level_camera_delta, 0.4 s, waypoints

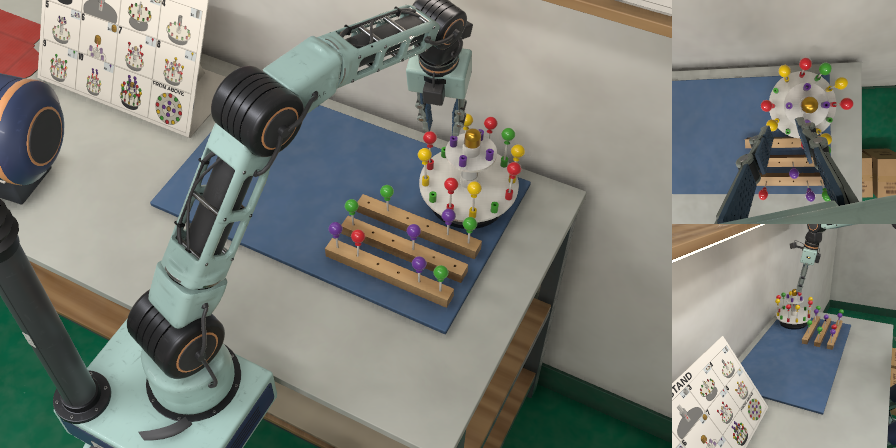R 119 1180 1148, 7 98 20, 96 -1 -29, 39. Base. Camera 1421, -4 78 62, 100 6 0

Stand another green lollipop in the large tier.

R416520467495521503500
